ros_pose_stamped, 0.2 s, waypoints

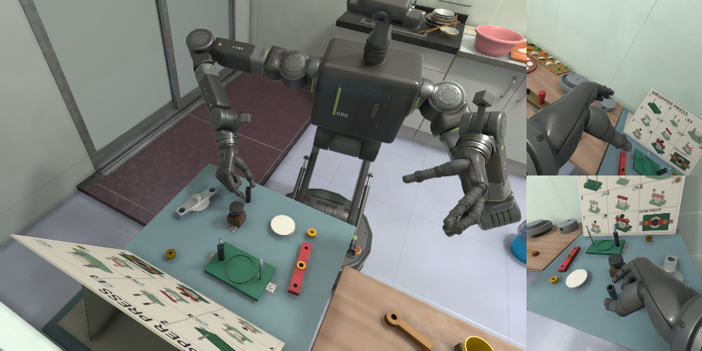R 413 -243 831, 13 71 -69, 98 -18 0, 21, tips 15 22 124, 15 72 126, 6 44 74, -10 40 66, -21 39 59. L 533 157 1095, 55 -73 -40, -82 -57 -9, 96, tips 15 12 123, 21 -106 124, 4 -106 125, -13 -107 122, -28 -104 102. Camera 998 -26 1515, -68 -20 -71, -34 94 6
right_pose: {position: {x: 0.4135, y: -0.2432, z: 0.8309}, orientation: {x: -0.707, y: -0.589, z: -0.300, w: 0.252}}
right_gripper: {position: 0.0210}
right_thumb: {thumb_x: 0.0147, thumb_y: 0.0217, thumb_z: 0.1241}
right_index: {index_x: 0.0151, index_y: 0.0718, index_z: 0.1255}
right_middle: {middle_x: 0.0062, middle_y: 0.0436, middle_z: 0.0742}
right_ring: {ring_x: -0.0097, ring_y: 0.0397, ring_z: 0.0656}
right_little: {little_x: -0.0211, little_y: 0.0392, little_z: 0.0595}
left_pose: {position: {x: 0.5334, y: 0.1570, z: 1.0948}, orientation: {x: 0.730, y: -0.410, z: 0.501, w: 0.221}}
left_gripper: {position: 0.0960}
left_thumb: {thumb_x: 0.0150, thumb_y: 0.0119, thumb_z: 0.1231}
left_index: {index_x: 0.0211, index_y: -0.1056, index_z: 0.1242}
left_middle: {middle_x: 0.0040, middle_y: -0.1062, middle_z: 0.1253}
left_ring: {ring_x: -0.0126, ring_y: -0.1069, ring_z: 0.1215}
left_little: {little_x: -0.0282, little_y: -0.1044, little_z: 0.1022}

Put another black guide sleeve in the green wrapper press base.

right_pose: {position: {x: 0.4133, y: -0.2432, z: 0.8311}, orientation: {x: -0.707, y: -0.589, z: -0.300, w: 0.251}}
right_gripper: {position: 0.0168}
right_thumb: {thumb_x: 0.0147, thumb_y: 0.0267, thumb_z: 0.1241}
right_index: {index_x: 0.0151, index_y: 0.0658, index_z: 0.1255}
right_middle: {middle_x: 0.0061, middle_y: 0.0436, middle_z: 0.0737}
right_ring: {ring_x: -0.0097, ring_y: 0.0397, ring_z: 0.0652}
right_little: {little_x: -0.0209, little_y: 0.0391, little_z: 0.0595}
left_pose: {position: {x: 0.5333, y: 0.1570, z: 1.0947}, orientation: {x: 0.729, y: -0.410, z: 0.501, w: 0.221}}
